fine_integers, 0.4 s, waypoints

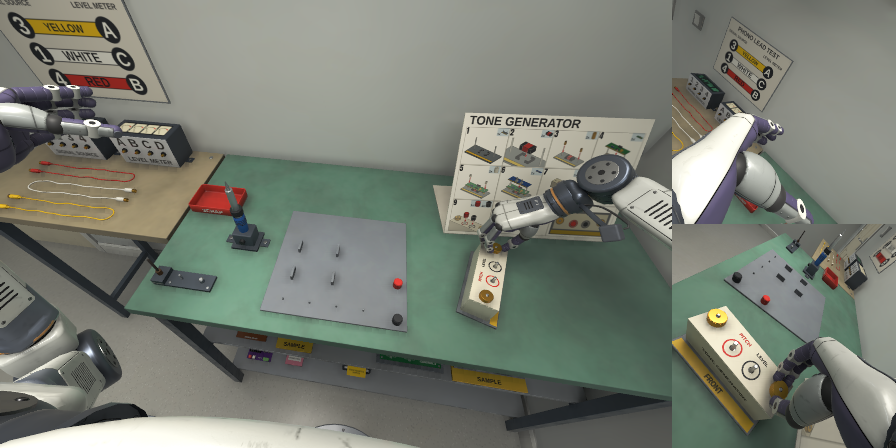R 549 -291 930, 0 -1 -100, 0 100 -1, 17, tips 15 31 124, 24 62 125, 6 63 125, -9 40 59, -21 39 54. L 442 400 1247, 76 -56 -33, -61 -79 -6, 96, tips 15 12 123, 21 -106 124, 4 -106 125, -13 -107 122, -28 -104 102. Base. Camera 126 12 1446, 64 10 -76, 15 -99 0
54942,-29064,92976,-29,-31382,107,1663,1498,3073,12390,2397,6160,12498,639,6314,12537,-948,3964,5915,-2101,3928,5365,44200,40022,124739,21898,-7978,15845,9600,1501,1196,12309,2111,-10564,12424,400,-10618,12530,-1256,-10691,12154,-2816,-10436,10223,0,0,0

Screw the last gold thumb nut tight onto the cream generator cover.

54963,-29121,92983,-11582,-29228,79,163,1691,4946,11792,2205,5160,12214,617,5109,12038,-948,4064,5715,-2127,4104,5137,44257,40014,124710,21911,-7972,15839,9600,1500,1195,12309,2111,-10562,12425,400,-10616,12531,-1257,-10692,12153,-2816,-10435,10223,-3,1,1
